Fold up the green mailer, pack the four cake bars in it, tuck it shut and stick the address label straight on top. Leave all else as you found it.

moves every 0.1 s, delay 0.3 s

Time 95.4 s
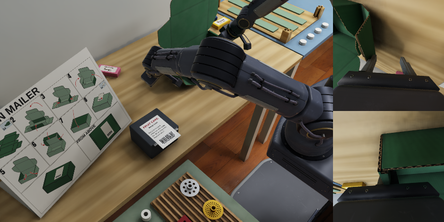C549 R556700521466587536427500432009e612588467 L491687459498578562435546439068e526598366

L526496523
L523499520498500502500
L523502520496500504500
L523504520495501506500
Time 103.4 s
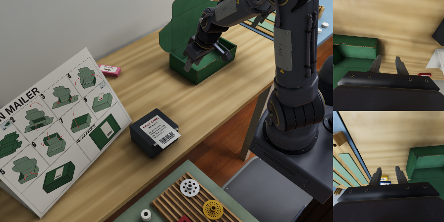C549 R591670522476594525427500431040e651561468 L518670453477594525427500431041e559562384

hold
hold
hold
hold
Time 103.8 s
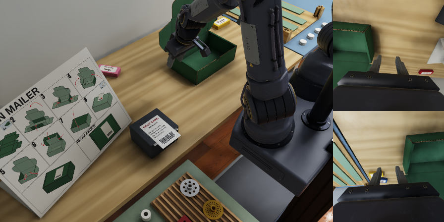C549 R579670526477594525427500432040e637561473 L506670458477594525427501432041e545562389

hold
hold
hold
R502504525498500498540 L476504499501495501535
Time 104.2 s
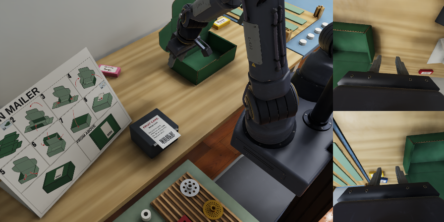C549 R580670526477594525427500432040e637561473 L507670458477594525427500432041e545562390

R503509551497501497540 L451508500501489502500
R502513564496501496540 L439511502501486502500
R498513562495501496540 L440510505501486503500
R489514557495501497540 L443509511502487503500
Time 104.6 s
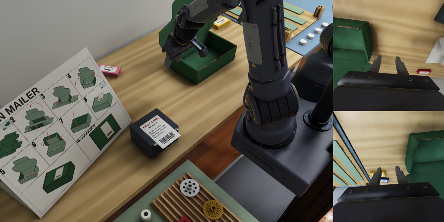C549 R581671533478595524427500432040e635562475 L500671457475594525430500429041e544563391

R479517554496500497540 L445509519502487503500
R472519550497500496529 L448509525502487503500
R470521546497501496500 L449508529501486503500
R479523530498501498500 L450508531501486503500
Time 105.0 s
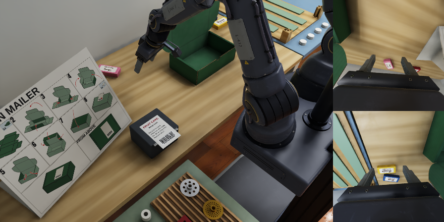C549 R577677558484597517426499433089e623572493 L475676461467592521445500416076e535568403

R491522513 L452508531502487503500
R499513503 L452509530502487504500
L454511527502488503500
L471517518501492502500
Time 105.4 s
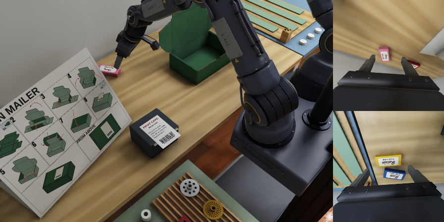C549 R567687574489599512425500433110e609589507 L453680473461591515463499407076e526580419

L489519507
L499512502
L500503499
R500499499
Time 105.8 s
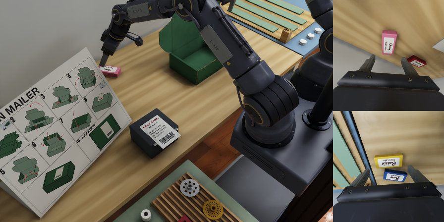C549 R567690575489599513426500433110e608592508 L438687482456589510477500403076e518597432

hold
hold
hold
hold
R500499499
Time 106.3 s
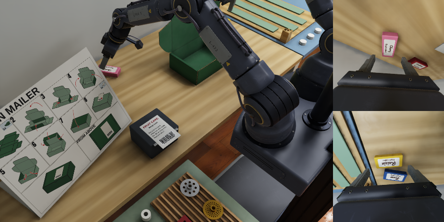C549 R567689575489598513425500433110e608592508 L437689483456589510477500403076e518599433

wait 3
R500515498 L500515500
R500530498 L500530500
R501533499 L500533500
R501524499 L501523500
R501511499 L501511499
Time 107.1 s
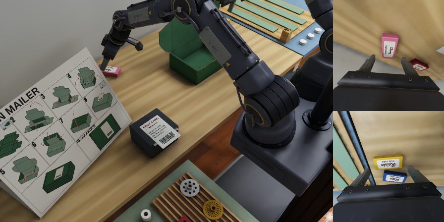C549 R567694574489598513425500433110e607593509 L437693483456589510477500403076e517600434

R501503499
hold
hold
R501499499500500500460 L500499499500500500460
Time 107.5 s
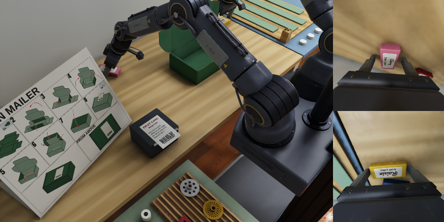C549 R567702574489598513425500433110e605598512 L437702483456589510477500403076e516606436

R501499499500500500460 L500499499500500500460
R500499499500500500460 L501499499500500500460
L501499499501500500460
R501499499500500500460 L501499499501500500460
R501499499500500500490 L501499499500500500460
R501499500500500500490 L501499499500500500490
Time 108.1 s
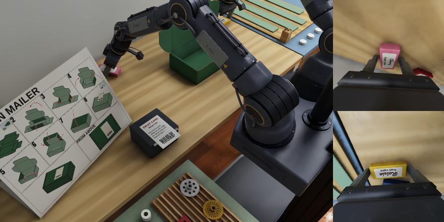C549 R567702574489599513425500433104e605598512 L437702483456589510477500403056e515606436

R500499500500500500490 L500499500500500500490
L500499499500500500490
hold
R501499499 L501499499
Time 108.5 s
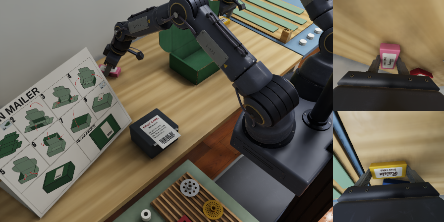C549 R567702574489599513425500433094e605598512 L437702483456589511477500403044e515606436

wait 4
R504474495 L505476497500501500500
R510452488 L512455493500503500500
R521452471 L528455483500508500500
R528471456500499500500e522460470 L543474474500513500500
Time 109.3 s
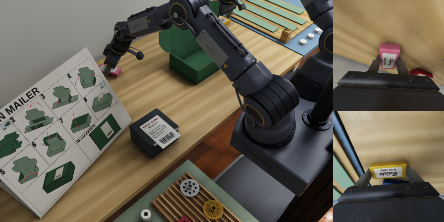C549 R567702574489599513425500433094e605598512 L437702483456589510477500403044e515606436

R520482452500488500500e522467473 L550484471500515500500
R507485451500477500500 L552485470500515500500
R497487452499472500500 L551486471500515500500
R492487450499469499500 L552486471500515499500
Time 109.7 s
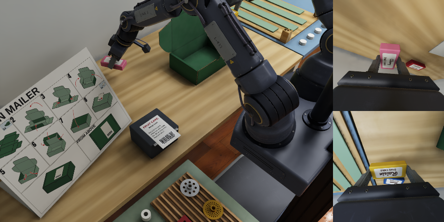C549 R574686564488598513426500433094e614582502 L448687477457589515466500406044e522588427

R490486450500469500500 L551486471499515499500
R490486450500469500500 L551486470499515500500
R491486450500469500500 L552485470500515500500
R490487452500469500500 L548486472500514500500
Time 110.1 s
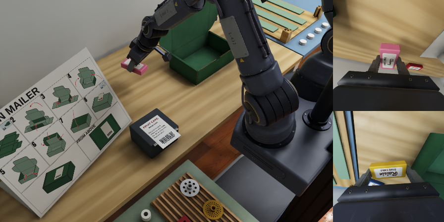C549 R575681543484598508456500410094e624572493 L470681465461589525446500416044e532572411

R485489456500470500500 L529492482499509500500
R478492462499470500500 L511498494
R468497469499469500500 L501500499
R462502477500470500500
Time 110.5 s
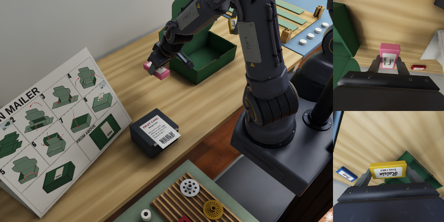C549 R571675522482598500501501400094e631567488 L491675453467589533429500430044e541564392

R460507481500469500500
R463514486500471500500
R473527491500482501500
R483539494500493501500
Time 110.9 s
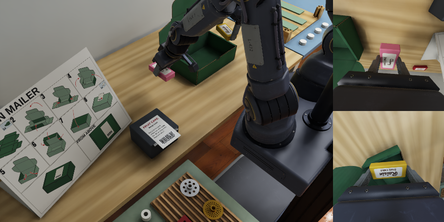C549 R558674509485599492545500411094e625569489 L494674451469589533427499432044e542563390

R493546497
R499545499
R502536500
R501524500500500500500
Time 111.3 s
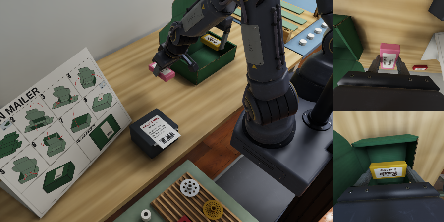C549 R546685504488599488568500427094e611577494 L494674451469589533427499432044e542563390

R501511500
hold
hold
hold
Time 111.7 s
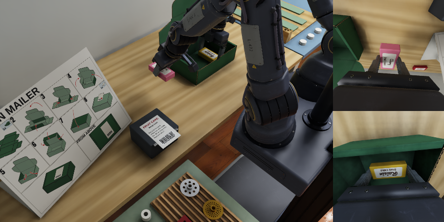C549 R545701504488598488568500427094e604585498 L494674451469589533427499432044e542563390

R500499499500500500514
R500499499500500500508
hold
hold
hold
